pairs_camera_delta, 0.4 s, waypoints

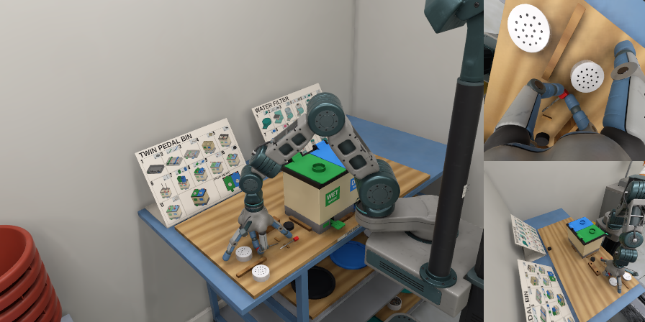R 54 281 1350, 10 87 48, -39 -41 83, 10, tips 0 -14 157, 112 0 147, 0 14 157, -112 0 148. Base. Camera 926, -10 -87 -48

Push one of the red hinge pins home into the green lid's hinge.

position x=-1 y=-14 z=-6 grip=-10 thumb thumb_x=+0 thumb_y=+2 thumb_z=-1 index index_x=-2 index_y=+0 index_z=+2 middle middle_x=+0 middle_y=-3 middle_z=-1 ring ring_x=+2 ring_y=+0 ring_z=+1 | base forward=+0 left=+0 turn_left=+0.0
